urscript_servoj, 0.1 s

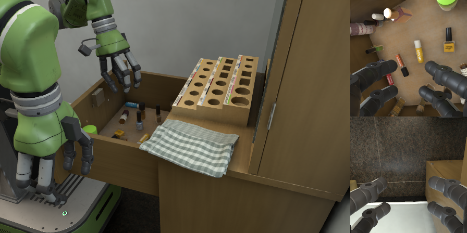R joints 24 -14 64 63 120 148 6, 451 -363 207, 0 0 -100, 0 100 0, 50, tips 18 -33 147, 18 33 147, -18 33 147, -18 -33 147. L joints -38 -25 39 105 37 -123 55, 394 -16 196, 33 -13 -93, -86 37 -36, 33, tips 18 27 147, 18 -22 147, -18 -22 147, -18 22 147. Torso joints 619. Base. Camera 725 -613 564, -24 78 -57, 95 30 1
servoj([0.4168, -0.2492, 1.1142, 1.1011, 2.0888, 2.5834, 0.1028]) # right
rq_move(154) # right
set_thumb([0.018, -0.033, 0.147]) # right
set_index([0.018, 0.033, 0.147]) # right
set_middle([-0.018, 0.033, 0.147]) # right
set_ring([-0.018, -0.033, 0.147]) # right
servoj([-0.6600, -0.4298, 0.6855, 1.8258, 0.6443, -2.1426, 0.9626]) # left
rq_move(188) # left
set_thumb([0.018, 0.027, 0.147]) # left
set_index([0.018, -0.022, 0.147]) # left
set_middle([-0.018, -0.022, 0.147]) # left
set_ring([-0.018, 0.022, 0.147]) # left
set_torso([0.619])
set_base([0.000, 0.000, 0.0000])

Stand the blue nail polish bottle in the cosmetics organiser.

rq_move(153) # right
set_thumb([0.018, -0.034, 0.146]) # right
servoj([-0.6679, -0.4087, 0.6500, 1.7833, 0.5959, -2.1485, 0.8651]) # left
rq_move(218) # left
set_thumb([0.018, 0.019, 0.144]) # left
set_index([0.018, -0.007, 0.141]) # left
set_middle([-0.018, -0.007, 0.141]) # left
set_ring([-0.018, 0.006, 0.142]) # left
set_base([0.000, 0.000, 0.0001])
